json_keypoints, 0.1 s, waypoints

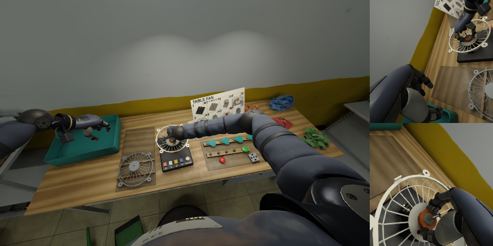R 560 -28 105, 1 -1 -100, 97 25 1, 34, tips 14 22 124, 24 72 125, 7 71 125, -10 40 62, -21 39 56. L 530 298 305, 6 6 -100, -68 74 0, 26, tips 15 -19 124, 15 -76 125, 6 -44 74, -10 -40 66, -21 -39 60. Camera 125 -17 787, 62 -13 -77, -21 -98 0
{"right": {"points": [559.0, -27.4, 225.3, 533.8, -34.9, 105.1, 586.5, -21.6, 105.5], "thumb": [14.0, 22.2, 124.1], "index": [24.4, 71.8, 124.9], "middle": [6.7, 71.4, 124.5], "ring": [-9.8, 40.2, 62.4], "little": [-20.9, 39.4, 56.5]}, "left": {"points": [522.8, 290.7, 425.0, 514.6, 314.5, 305.4, 545.8, 280.7, 305.4], "thumb": [15.4, -18.6, 124.0], "index": [15.5, -75.5, 125.3], "middle": [5.8, -43.7, 74.1], "ring": [-9.8, -40.4, 66.1], "little": [-21.1, -38.9, 59.8]}}

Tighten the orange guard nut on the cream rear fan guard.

{"right": {"points": [559.5, -24.8, 226.1, 541.8, -22.8, 105.8, 580.6, -30.3, 106.5], "thumb": [17.9, 52.0, 114.1], "index": [21.6, 55.2, 121.2], "middle": [5.4, 56.7, 119.8], "ring": [-9.8, 40.2, 59.6], "little": [-20.9, 39.4, 54.8]}, "left": {"points": [523.5, 291.9, 424.3, 515.2, 315.6, 304.7, 546.5, 281.7, 304.7], "thumb": [15.3, -18.9, 124.0], "index": [15.4, -75.6, 125.3], "middle": [5.8, -43.8, 74.3], "ring": [-9.9, -40.5, 66.1], "little": [-20.9, -38.8, 59.8]}}
